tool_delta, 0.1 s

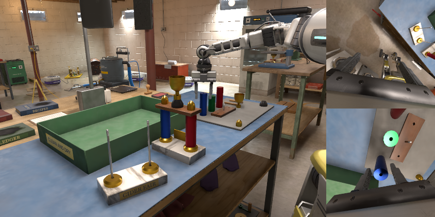R 184 291 1103, 0 100 0, 98 0 -20, 54. L -34 -17 238, 0 100 0, 19 0 98, 110. Base. Camera 1245, -1 30 95, 100 3 0

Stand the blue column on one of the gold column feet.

R500500505500500500500 L500500500 B500500500
